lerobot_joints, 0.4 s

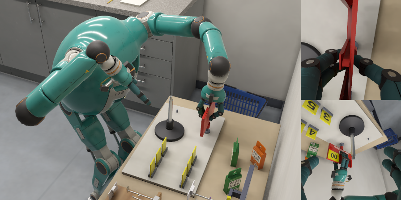R joints 71 90 2 117 121 -92 -97, 416 -235 256, 24 52 -82, -91 42 0, 106, tips 0 -62 145, 12 61 147, -12 61 147. L joints 131 29 -92 55 -65 89 67, 585 -18 90, -7 -1 -100, 97 25 -7, 4, tips 0 10 145, 12 -11 146, -12 -11 146. Torso joints 385. Base. Camera 1061 -1018 985, -48 64 -60, 79 61 0
{"right_j1.pos": 71.5, "right_j2.pos": 89.7, "right_j3.pos": 1.9, "right_j4.pos": 116.6, "right_j5.pos": 121.1, "right_j6.pos": -92.4, "right_j7.pos": -96.9, "right_grip.pos": 84, "right_thumb_x.pos": 0.0, "right_thumb_y.pos": -62.4, "right_thumb_z.pos": 145.5, "right_index_x.pos": 11.5, "right_index_y.pos": 61.3, "right_index_z.pos": 146.9, "right_middle_x.pos": -11.5, "right_middle_y.pos": 61.0, "right_middle_z.pos": 146.7, "left_j1.pos": 131.4, "left_j2.pos": 28.7, "left_j3.pos": -92.3, "left_j4.pos": 55.2, "left_j5.pos": -64.6, "left_j6.pos": 89.1, "left_j7.pos": 67.0, "left_grip.pos": 4, "left_thumb_x.pos": 0.0, "left_thumb_y.pos": 10.3, "left_thumb_z.pos": 144.7, "left_index_x.pos": 11.5, "left_index_y.pos": -11.3, "left_index_z.pos": 146.4, "left_middle_x.pos": -11.5, "left_middle_y.pos": -11.3, "left_middle_z.pos": 146.2, "t1.pos": 384.5, "forward.pos": 0.0, "left.pos": 0.0, "turn_left.pos": 0.0}

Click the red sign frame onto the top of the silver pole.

{"right_j1.pos": 71.4, "right_j2.pos": 89.7, "right_j3.pos": 2.0, "right_j4.pos": 116.6, "right_j5.pos": 121.1, "right_j6.pos": -92.4, "right_j7.pos": -96.9, "right_grip.pos": 75, "right_thumb_x.pos": 0.0, "right_thumb_y.pos": -60.3, "right_thumb_z.pos": 146.7, "right_index_x.pos": 11.5, "right_index_y.pos": 54.0, "right_index_z.pos": 147.0, "right_middle_x.pos": -11.5, "right_middle_y.pos": 53.0, "right_middle_z.pos": 146.8, "left_j1.pos": 139.4, "left_j2.pos": 27.8, "left_j3.pos": -88.8, "left_j4.pos": 55.0, "left_j5.pos": -60.7, "left_j6.pos": 96.4, "left_j7.pos": 71.5, "left_grip.pos": 0, "left_thumb_x.pos": 0.0, "left_thumb_y.pos": -16.5, "left_thumb_z.pos": 127.5, "left_index_x.pos": 11.5, "left_index_y.pos": 12.3, "left_index_z.pos": 134.7, "left_middle_x.pos": -11.5, "left_middle_y.pos": 10.3, "left_middle_z.pos": 134.8, "t1.pos": 384.6, "forward.pos": 0.0, "left.pos": 0.0, "turn_left.pos": 0.0}
